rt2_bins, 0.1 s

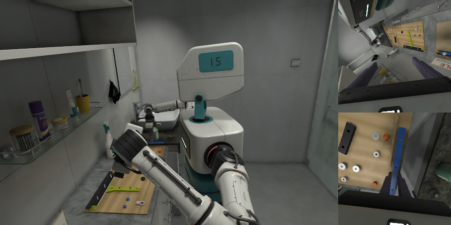R 283 -600 57, 0 0 -100, -22 -98 0, 20. L 382 168 425, 16 -86 -48, 38 51 -77, 128. Base. Camera 296 804 765, -11 -94 -33, -99 13 -7

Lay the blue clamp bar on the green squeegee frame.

0 130 132 138 128 128 132 233 128 128 128 128 128 128 0 128 128 128
